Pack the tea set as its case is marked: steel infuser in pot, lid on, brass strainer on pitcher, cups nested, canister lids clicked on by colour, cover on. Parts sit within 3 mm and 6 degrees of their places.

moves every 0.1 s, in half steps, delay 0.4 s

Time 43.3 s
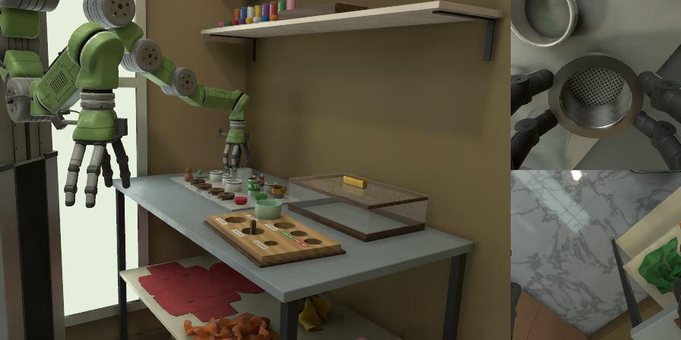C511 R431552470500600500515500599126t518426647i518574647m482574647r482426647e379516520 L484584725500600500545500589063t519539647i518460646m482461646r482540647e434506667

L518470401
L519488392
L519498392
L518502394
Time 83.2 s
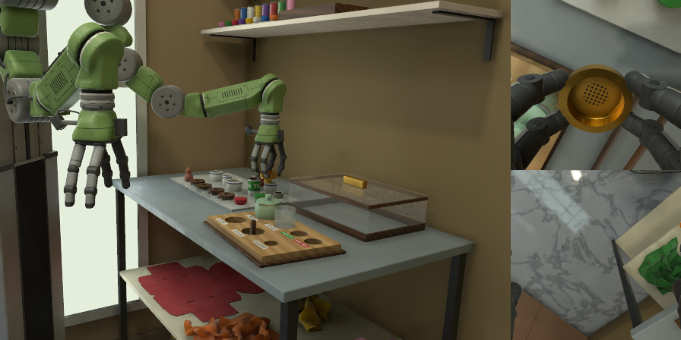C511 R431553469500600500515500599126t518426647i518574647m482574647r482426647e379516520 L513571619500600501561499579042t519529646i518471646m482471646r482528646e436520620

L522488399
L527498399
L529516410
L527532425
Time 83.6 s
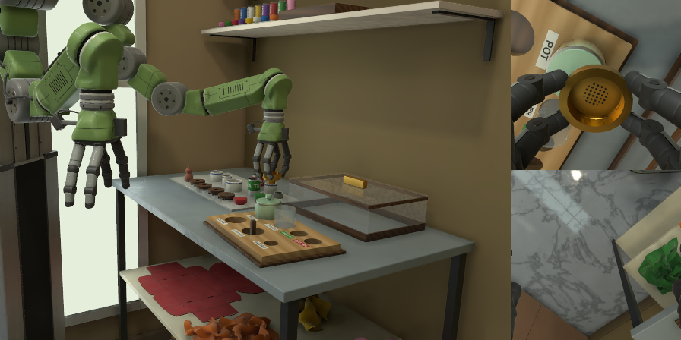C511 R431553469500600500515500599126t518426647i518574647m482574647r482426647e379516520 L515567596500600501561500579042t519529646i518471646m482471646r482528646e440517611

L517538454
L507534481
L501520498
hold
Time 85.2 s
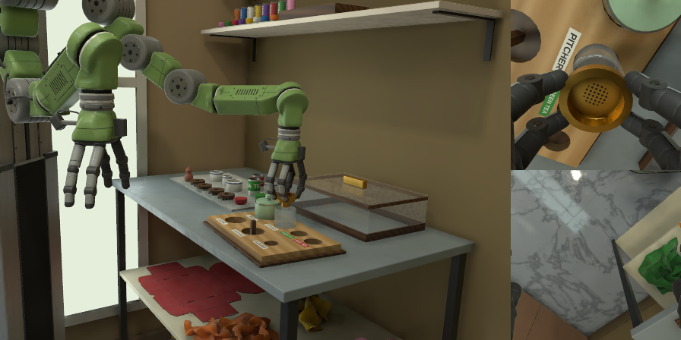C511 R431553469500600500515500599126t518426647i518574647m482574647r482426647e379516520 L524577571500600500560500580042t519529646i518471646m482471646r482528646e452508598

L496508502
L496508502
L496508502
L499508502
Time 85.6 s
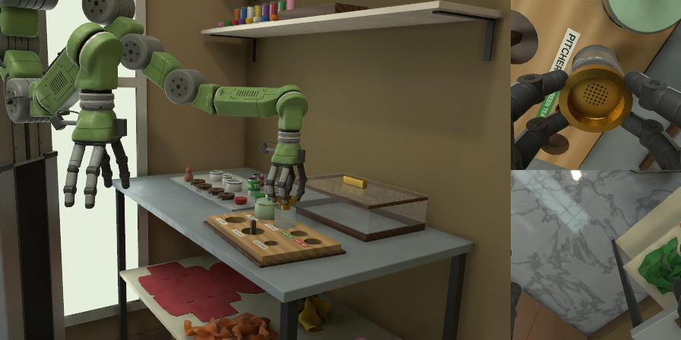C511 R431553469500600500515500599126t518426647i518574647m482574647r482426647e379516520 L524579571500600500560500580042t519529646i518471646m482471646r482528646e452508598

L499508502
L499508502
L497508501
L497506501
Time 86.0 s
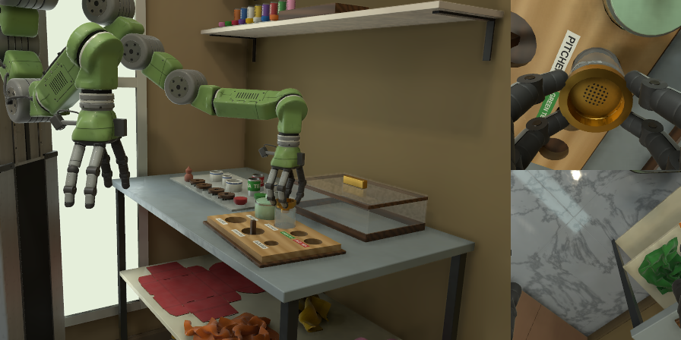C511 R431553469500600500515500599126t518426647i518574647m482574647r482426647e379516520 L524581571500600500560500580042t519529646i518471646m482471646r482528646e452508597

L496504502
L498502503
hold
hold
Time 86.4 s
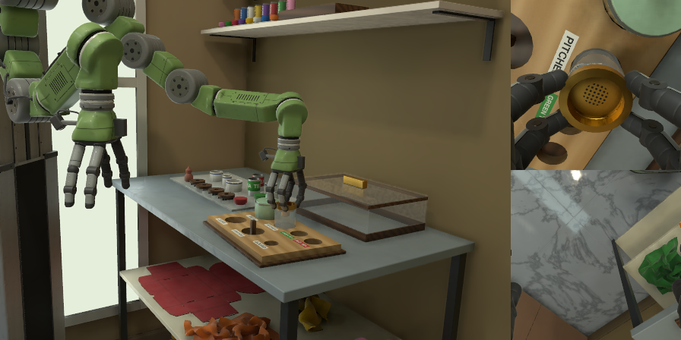C511 R431553469500600500515500599126t518426647i518574647m482574647r482426647e379516520 L524583571500600500560500580042t519529646i518471646m482471646r482528646e453507597

Lt499492498i500512497m500512497r500488497
Lt500497499i500504499m500504499r500496499
Lt500501500i500499500m500499500r500501500
Lt500501500i500499500m500499500r500501500
Lt500502500i500499500m500499500r500502500
Lt500502500i500498500m500498500r500502500
Lt500506500i500494500m500494500r500506500
Lt500506500i500494500m500494500r500506500
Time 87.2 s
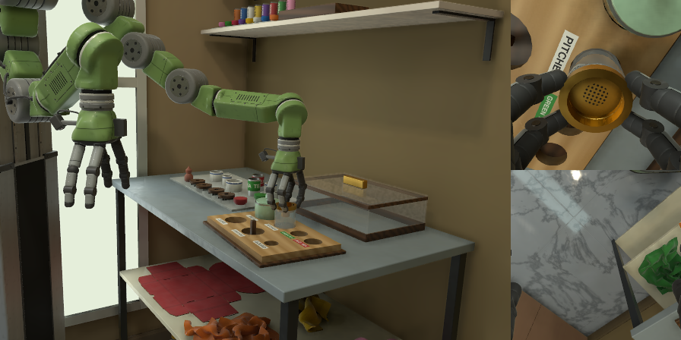C511 R431553469500600500515500599126t518426647i518574647m482574647r482426647e379516520 L524584571500600500560500580044t519530646i518470646m482470646r482529646e453507597

hold
hold
L497494501
L497480501
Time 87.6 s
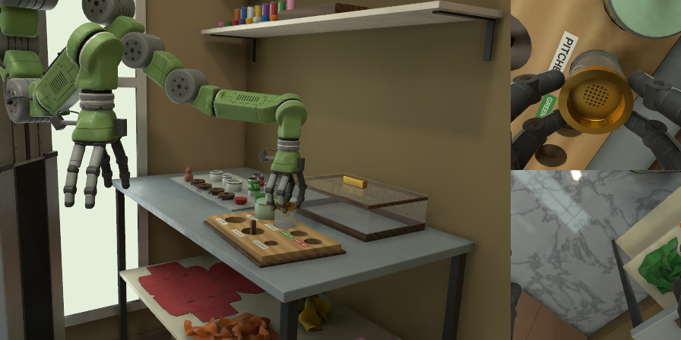C511 R431553469500600500515500599126t518426647i518574647m482574647r482426647e379516520 L524584571500600500560500580050t519533646i518467646m482467646r482533646e453508597

L496466510
L486458538
L475460571i500499500m500499500r500501500
L467474592
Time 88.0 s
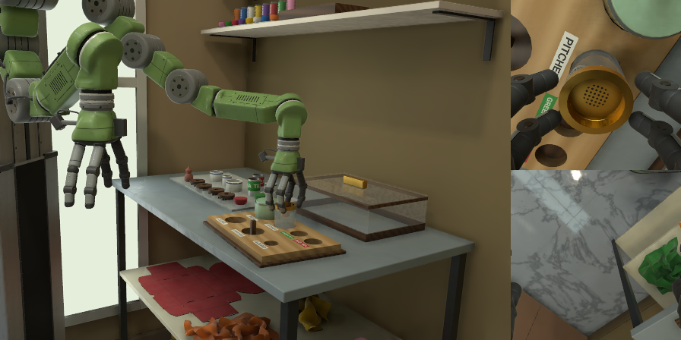C511 R431553469500600500515500599126t518426647i518574647m482574647r482426647e379516520 L524584571500600500560500580059t519537646i518463646m482463646r482537646e453508597

L464488605
L464500609
L464504609
L463504606
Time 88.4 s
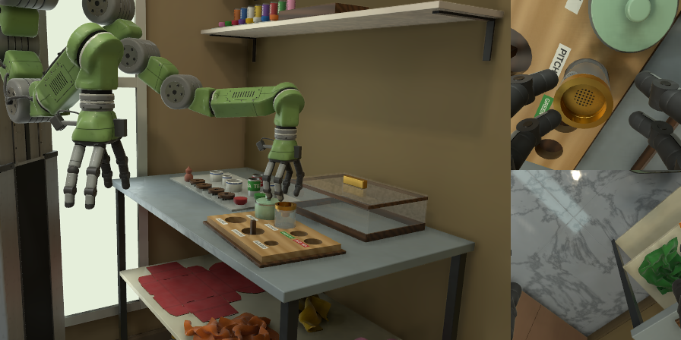C511 R431553469500600500515500599126t518426647i518574647m482574647r482426647e379516520 L521576578500600500560500580059t519537646i518463646m482463646r482537646e447513602

L463504606
L463504606
L465504607
L465504607
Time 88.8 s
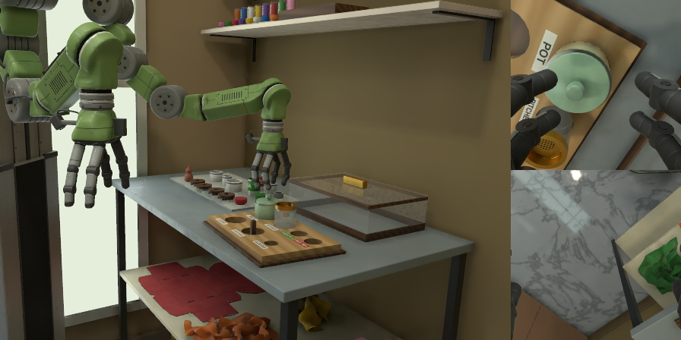C511 R431553469500600500515500599126t518426647i518574647m482574647r482426647e379516520 L513575601500600499560500580059t519537646i518462646m482462646r482537646e437520613

L463504606
L464504605
L464504605
L464504605
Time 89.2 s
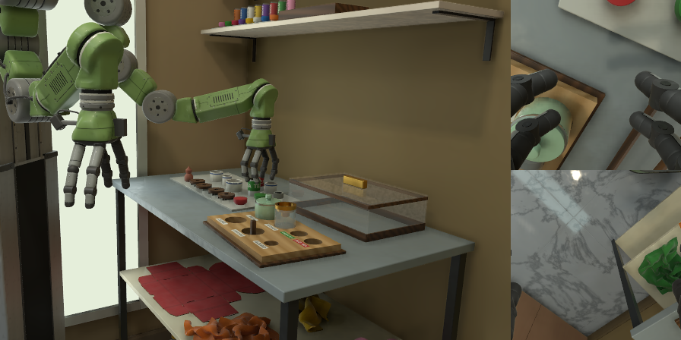C511 R431553469500600500515500599126t518426647i518574647m482574647r482426647e379516520 L506576623500600500560500580060t519537646i518462646m482462646r482538646e429524621

L464504605
L462506604
L465506603
L465512598
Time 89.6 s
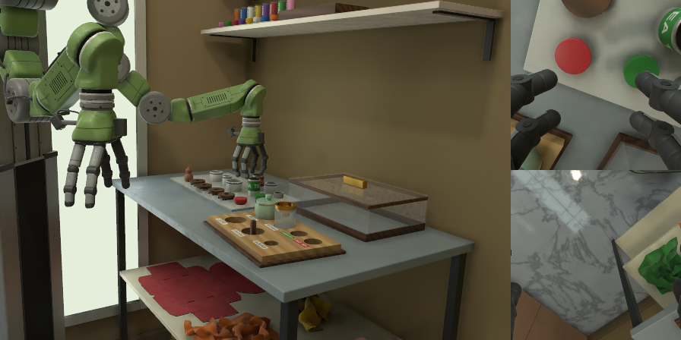C511 R431553469500600500515500599126t518426647i518574647m482574647r482426647e379516520 L497577649500600499560500580060t519537646i518462646m482462646r482538646e423525629

L468518591
L476520565
L486520538
L493514515
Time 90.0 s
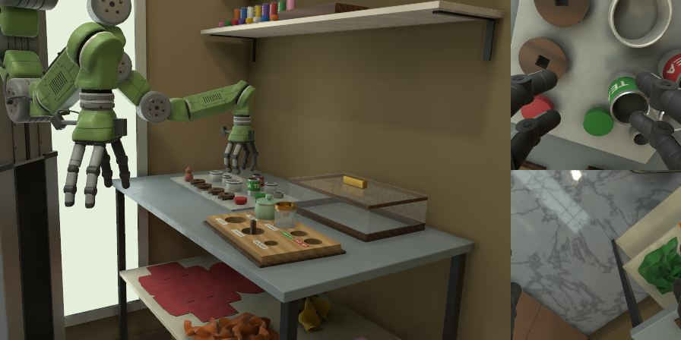C511 R431553469500600500515500599126t518426647i518574647m482574647r482426647e379516520 L490578669500600499560500580060t519537646i518462646m482462646r482538646e421525634

hold
hold
hold
L498508499
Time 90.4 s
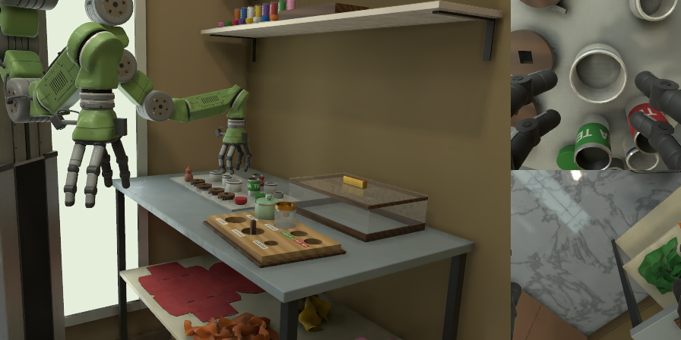C511 R431552470500600500515500599126t518426647i518574647m482574647r482426647e379516520 L484583684500600499560501580060t519537646i518462646m482462646r482538646e421525640

L499522497
L499532497
L498536499
L498532499
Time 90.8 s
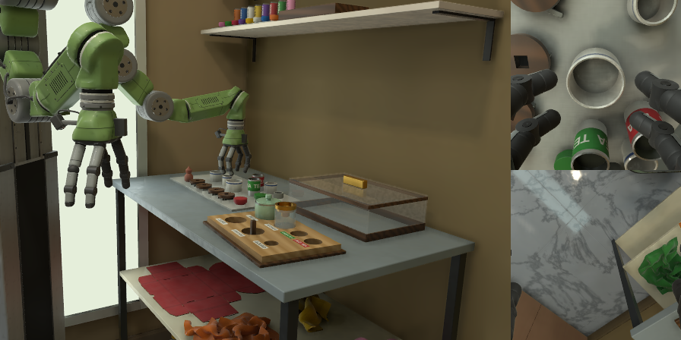C511 R431553469500600500515500599126t518426647i518574647m482574647r482426647e379516520 L484583684500600500560500580060t519537646i518462646m482462646r482538646e421525640

L498522499501500498500
L498510499
hold
hold
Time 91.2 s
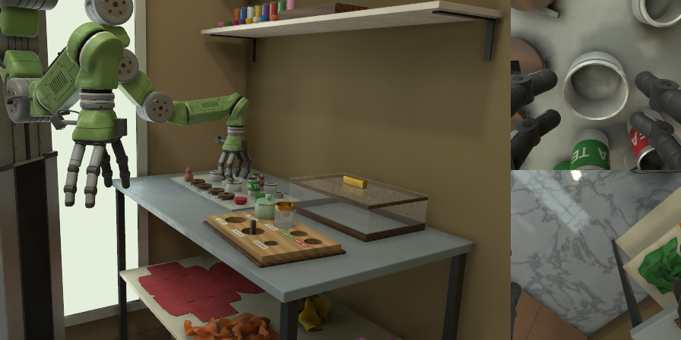C511 R431553470500600500515500599126t518426647i518574647m482574647r482426647e379516520 L484591683499600500560500580060t519537646i518462646m482462646r482538646e421526640

Lt499497500i500503500m500503500r500497500
Lt499495500i500505500m500505500r500495500
Lt500495500
Lt500495500i500505500m500505500r500495500
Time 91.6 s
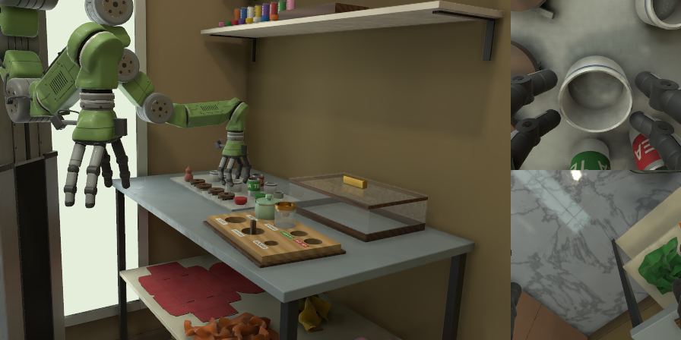C511 R431553470500600500515500599126t518426647i518574647m482574647r482426647e379516520 L484593683500600500560500580060t519537646i518462646m482462646r482538646e421526639

Lt500495500i500505500m500505500r500495500
Lt500495500r500495500
Lt500499500i500501500m500501500r500499500
Lt500495499i500508499m500507499r500493499
Lt500491498i500515497m500514497r500487497
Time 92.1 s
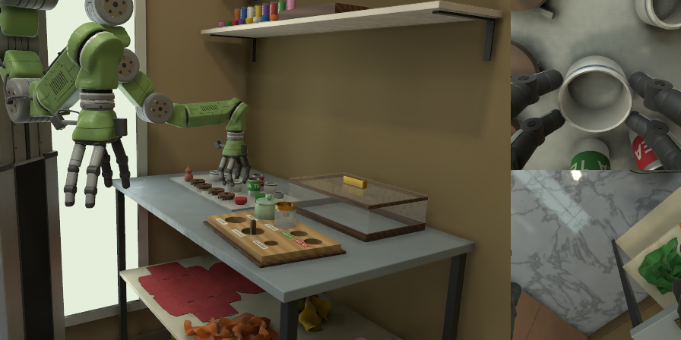C511 R431553470500600500515500599126t518426647i518574647m482574647r482426647e379516520 L484593683500600500560500580049t518532647i518467646m482467646r482533646e421526639

Lt500488496i500518495m500518495r500483495
Lt500488497m500517496
Lr500484496
Li500516496
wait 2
L498482499
L499464494
L499448471500498500500
L499442441500494500500
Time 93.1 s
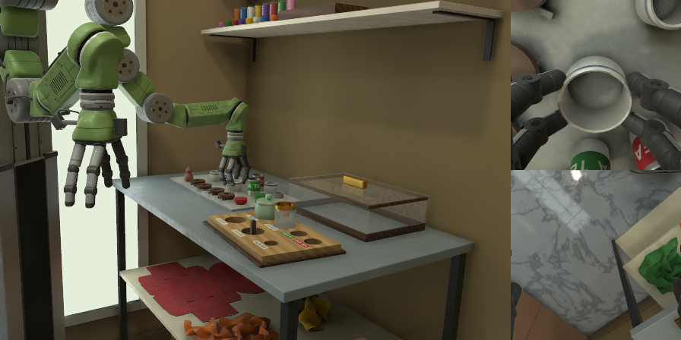C511 R431553470500600500515500599126t518426647i518574647m482574647r482426647e379516520 L484593683500600500560500580045t519530646i518469646m482470646r482530646e421526639

L500456416500492500500
L502476398500490500500
L501490391499490502500
L501498391499490502500
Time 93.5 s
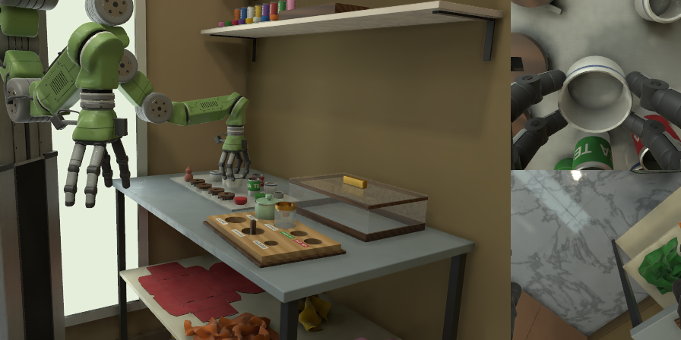C511 R431552470500600500515500599126t518426647i518574647m482574647r482426647e379516520 L485585679500600500559499581045t519530646i518469646m482470646r482530646e419526636

L503502392498488499500
L503502392498488499500
L503502392497490501500
L503500392497490501500
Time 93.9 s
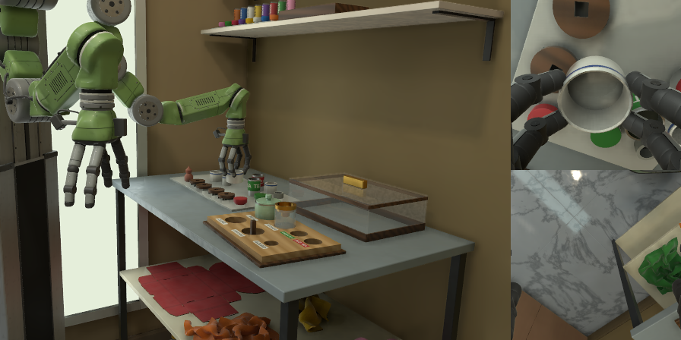C511 R431553469500600500515500599126t518426647i518574647m482574647r482426647e379516520 L486580661500600501554499584045t519530646i518469646m482470646r482530646e415528630

L501502391498490499500
L500502392498490499500
L502500393497490501500
L502500393497490501500
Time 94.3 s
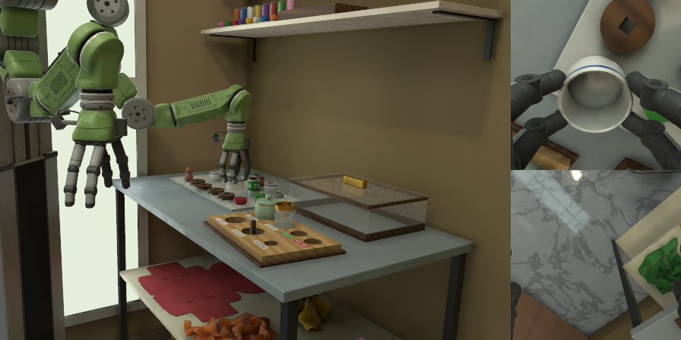C511 R431553469500600500515500599126t518426647i518574647m482574647r482426647e379516520 L487581634500600501546499589045t519530646i518469646m482470646r482530646e412530622

L503502392498490499500
L502506393498488499500
L502510398498490499500
L503516408498492499500
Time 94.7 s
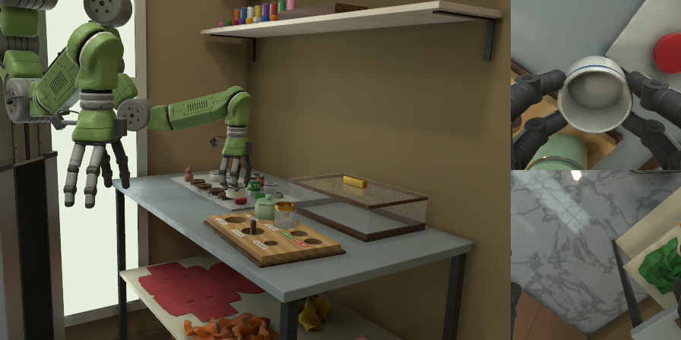C511 R431553469500600500515500599126t518426647i518574647m482574647r482426647e379516520 L488581611500600501539499592045t519530646i518469646m482470646r482530646e413530617

L503520434497494501500
L501520463497496501500
L499512486
hold
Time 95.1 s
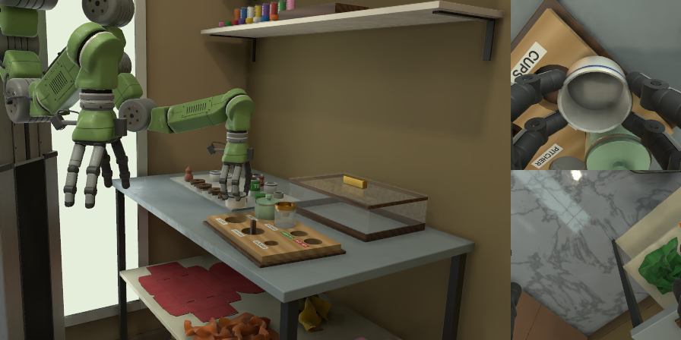C511 R431553469500600500515500599126t518426647i518574647m482574647r482426647e379516520 L489583591500600501532499595045t519530646i518469646m482470646r482530646e416530612

L499498502
hold
hold
hold
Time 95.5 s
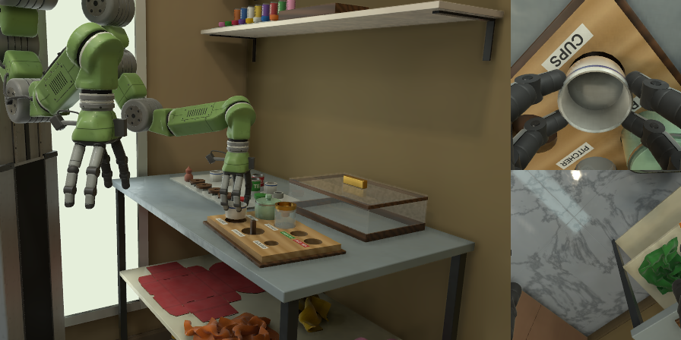C511 R431553469500600500515500599126t518426647i518574647m482574647r482426647e379516520 L490587580500600501529499596045t519530646i518469646m482470646r482530646e419530609

L499500502
L500500504
hold
hold
hold
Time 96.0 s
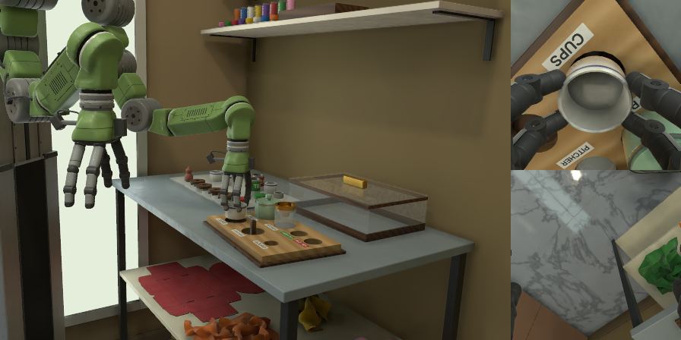C511 R431553469500600500515500599126t518426647i518574647m482574647r482426647e379516520 L490587580500600500529500596045t519530646i518469646m482470646r482530646e419530609

L497500501
L497502501
L499506502
L499508502
L499508502
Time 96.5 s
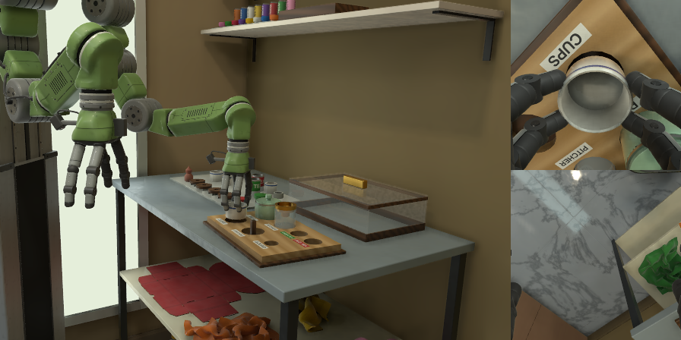C511 R431553469500600500515500599126t518426647i518574647m482574647r482426647e379516520 L490587581500600500529500596045t519530646i518469646m482470646r482530646e419530609

L497508501
L497508501
L499508502
L499508502
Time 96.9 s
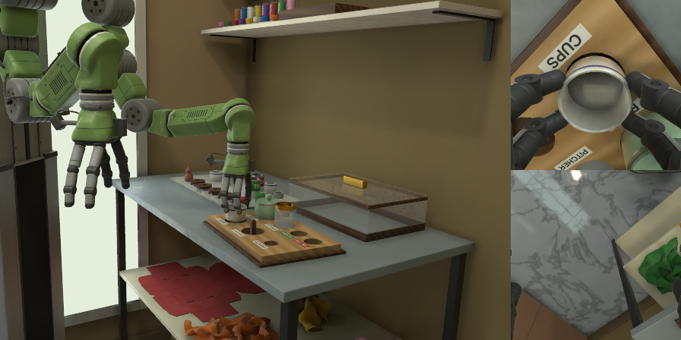C511 R431553469500600500515500599126t518426647i518574647m482574647r482426647e379516520 L490589581500600500529500596045t519530646i518469646m482470646r482530646e419530609

L499508502
L499510502
L497510501
L497506501
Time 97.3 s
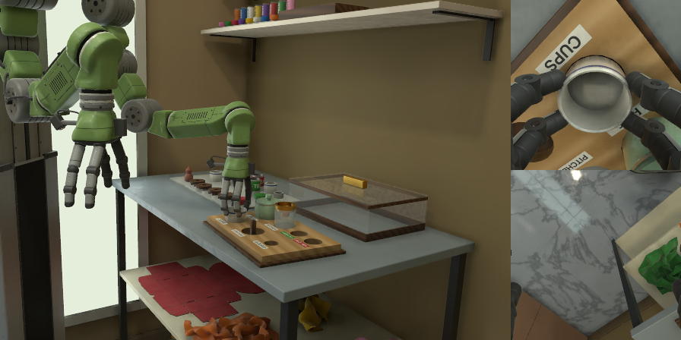C511 R431553469500600500515500599126t518426647i518574647m482574647r482426647e379516520 L490591581500600500529500596045t519530646i518469646m482470646r482530646e419530609

hold
L499500502
hold
hold
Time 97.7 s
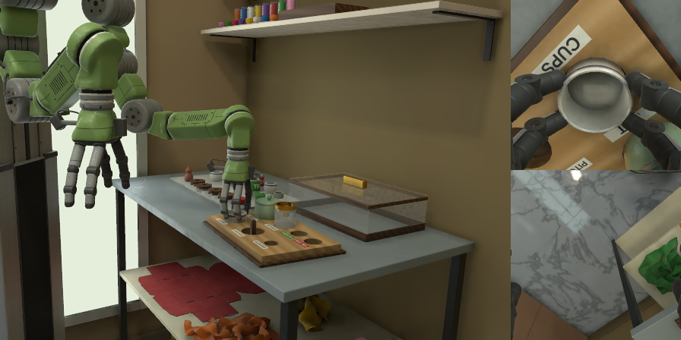C511 R431553469500600500515500599126t518426647i518574647m482574647r482426647e379516520 L490593581500600500529500596045t519530646i518469646m482470646r482530646e419530609

Lt500494499i500508499m500508499r500492499
Lt500501500i500501500m500501500r500499500
Li500499500m500499500r500501500
Lt500501500i500499500m500499500r500501500
Lt500502500i500498500m500498500r500502500
Lt500503500i500498500m500498500r500502500
Lt500506500i500494500m500494500r500506500
Li500496500m500495500
Li500497500
hold
L496490502
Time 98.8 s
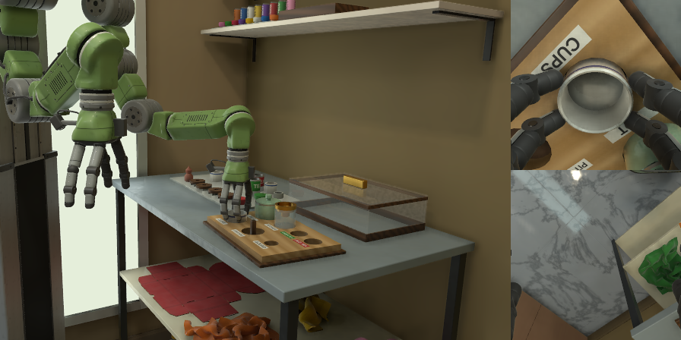C511 R431553469500600500515500599126t518426647i518574647m482574647r482426647e379516520 L490593581500600500529500596052t519534647i518466647m482466646r482533647e419530609

L498474503
L500460523
L503454556
L503460586t500499500i500501500m500501500r500499500
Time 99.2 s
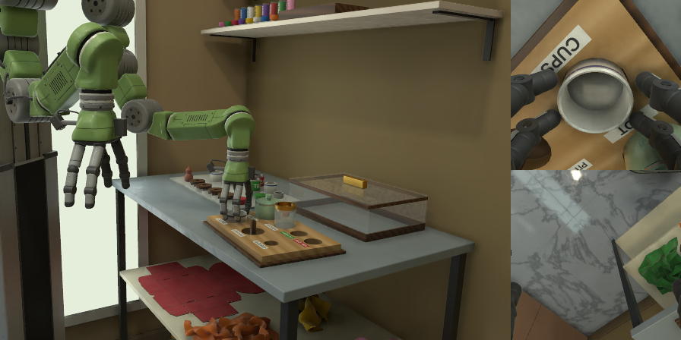C511 R431553469500600500515500599126t518426647i518574647m482574647r482426647e379516520 L490593581500600500529500596060t519538647i518463647m482462646r482537647e419530609

L502474604t500496499i500506499m500506499r500494499
L502486611t500498500i500502500m500502500r500498500
L501494613t500498500i500503500m500503500r500497500
L497496613t500493499i500509499m500509499r500491499
